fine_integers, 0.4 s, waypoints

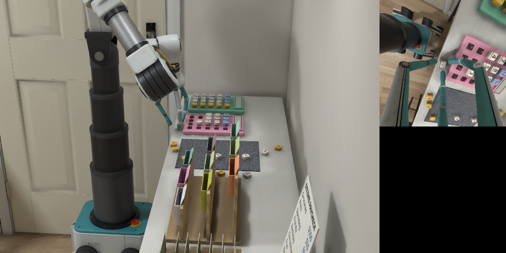R 252 6 27, 7 5 -100, 99 -14 6, 34, tips 0 -24 200, 20 12 200, -20 12 200. Base. Camera 465 -1842 853, -8 91 -41, 100 9 0
25169,589,2748,23617,20534,1269,3424,0,-2369,19979,2025,1165,19957,-2010,1221,19975,0,0,0

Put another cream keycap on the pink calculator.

25217,593,1388,23620,20537,1282,3426,0,-2392,19976,2037,1162,19952,-1996,1226,19968,23,-29,2
